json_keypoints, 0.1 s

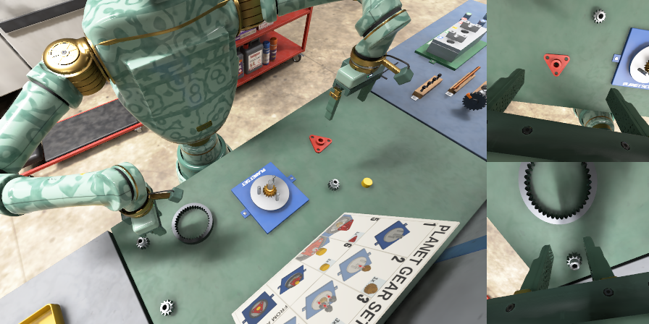R 400 -260 100, 0 1 -100, 99 -15 0, 41. L 448 303 240, 0 0 -100, 0 -100 0, 110. Base. Camera 703 -162 690, -48 27 -84, 54 84 -4
{"right": {"points": [399.9, -260.2, 220.0, 370.0, -254.9, 99.9, 430.7, -264.3, 100.1]}, "left": {"points": [448.1, 302.5, 359.7, 448.1, 237.9, 239.5, 448.0, 367.9, 239.9]}, "base": [0.0, 0.0, 0.000]}

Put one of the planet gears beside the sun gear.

{"right": {"points": [390.4, -307.2, 211.4, 361.2, -299.1, 91.3, 420.8, -314.0, 91.5]}, "left": {"points": [448.1, 302.5, 359.7, 448.1, 238.0, 239.4, 448.0, 368.0, 240.0]}}
